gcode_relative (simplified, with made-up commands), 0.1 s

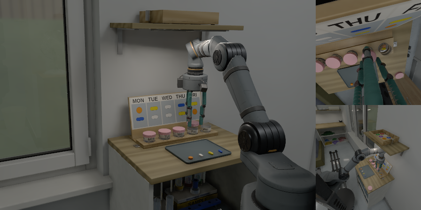R 368 -493 868, -1 0 -100, -27 -96 0, 50. Base. Camera 183 742 1253, 26 -93 -25, -96 -27 2

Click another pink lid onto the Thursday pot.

G91 G1 X0.2 Y0.2 Z-3.5 A0.0 B0.0 C0.0 S48.4
